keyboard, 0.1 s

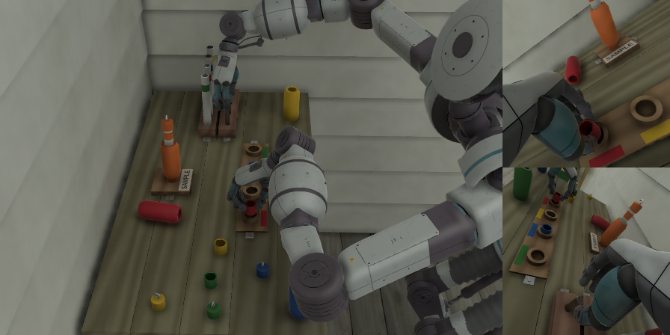R -88 1116 1855, 0 100 -1, -37 -1 -93, 34, tips 22 31 153, 34 86 155, 9 85 154. L -6 1173 1388, -1 100 1, 100 1 -2, 25, tips 21 -35 153, 34 -81 155, 9 -81 154. Base. Camera 1240, 0 60 80, 100 0 0

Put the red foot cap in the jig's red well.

R> x6 index 0 -1 0 L> f2 x14
